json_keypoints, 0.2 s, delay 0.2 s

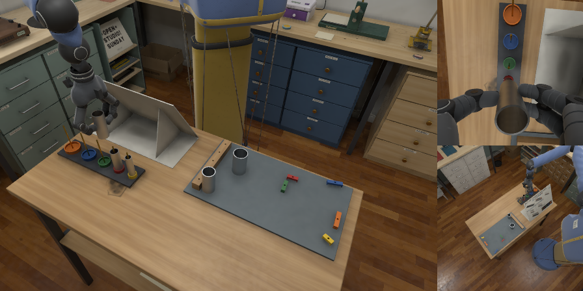R 493 -614 207, 1 1 -100, -73 69 0, 27, tips 0 -27 158, 15 21 160, -15 25 160. Base. Camera 1317 -474 853, -68 22 -70, 28 96 3
{"arm": {"points": [492.2, -615.2, 326.8, 510.5, -630.1, 206.9, 476.3, -598.0, 206.8], "thumb": [0.0, -26.8, 158.1], "index": [15.2, 20.6, 160.5], "middle": [-15.2, 24.5, 160.2]}, "base": [0.0, 0.0, 0.000]}

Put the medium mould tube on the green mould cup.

{"arm": {"points": [470.9, -644.0, 308.9, 483.2, -654.6, 188.9, 459.8, -632.5, 188.9], "thumb": [0.0, -12.9, 151.9], "index": [15.2, 7.8, 154.2], "middle": [-15.2, 10.7, 154.0]}, "base": [0.0, 0.0, 0.001]}
